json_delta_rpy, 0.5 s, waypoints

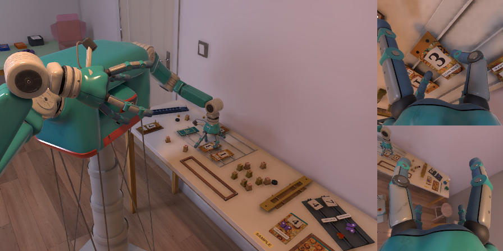R 377 -285 620, 54 77 -34, 77 -61 -15, 126, tips 0 -73 123, 72 0 123, 0 72 123, -72 0 123. L 303 469 36, 0 0 -100, -86 51 0, 53, tips 0 34 122, 95 0 110, 0 -32 122, -93 0 112. Base. Camera 728 -792 898, -35 79 -50, 90 43 5

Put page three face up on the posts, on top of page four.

{"left": {"position": {"x": 0.4, "y": -0.3, "z": -13.4}, "rotation": {"roll": 0.4, "pitch": -0.2, "yaw": 0.0}, "grip": 0.48, "thumb": {"thumb_x": 0.0, "thumb_y": 3.3, "thumb_z": 1.2}, "index": {"index_x": 0.9, "index_y": 0.0, "index_z": -0.7}, "middle": {"middle_x": 0.0, "middle_y": -4.9, "middle_z": 1.3}, "ring": {"ring_x": -4.1, "ring_y": 0.0, "ring_z": -3.3}}, "base": {"forward": 0.2, "left": 0.0, "turn_left": 0.0}}
